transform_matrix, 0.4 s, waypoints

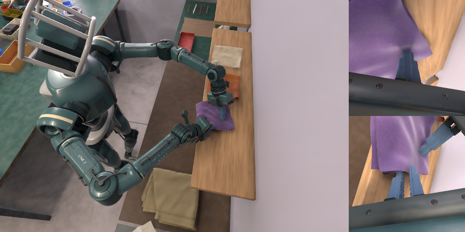R 619 -66 1176, 57 54 -62, 45 42 79, 11. L 671 6 1169, 32 -50 -80, 70 -45 56, 0. Base. Camera 526 -489 1929, -9 52 -85, 99 17 0
right matrix: -0.686 0.451 0.570 0.619 0.727 0.421 0.542 -0.066 0.005 0.787 -0.617 1.176; gripper: 0.011
left matrix: 0.637 0.701 0.320 0.671 0.742 -0.446 -0.500 0.006 -0.208 0.556 -0.805 1.169; gripper: 0.000
base: 0.000 0.000 0.000

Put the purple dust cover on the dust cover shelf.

right matrix: -0.677 0.455 0.578 0.609 0.736 0.414 0.535 -0.069 0.004 0.788 -0.615 1.175
left matrix: 0.637 0.703 0.317 0.671 0.742 -0.448 -0.498 0.006 -0.208 0.553 -0.807 1.168
